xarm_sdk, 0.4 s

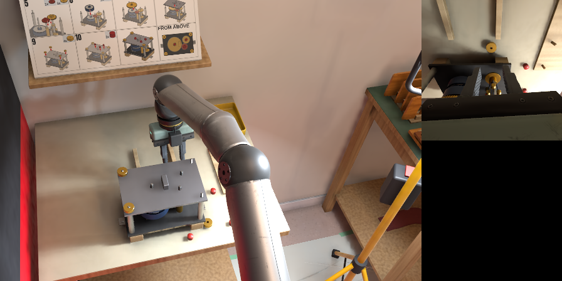R 655 -156 110, -19 5 -98, -25 -97 0, 38. Base. Camera -40 268 1100, 52 -41 -74, -56 -82 6
arm.set_servo_cartesian([654.8, -155.6, 110.2, 179.9, 11.1, -14.4])
arm.set_gripper_position(293)
base.move(0.0, 0.0, 0.0)

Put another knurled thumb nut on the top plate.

arm.set_servo_cartesian([653.7, -156.7, 54.8, 179.9, 16.1, -10.1])
arm.set_gripper_position(297)
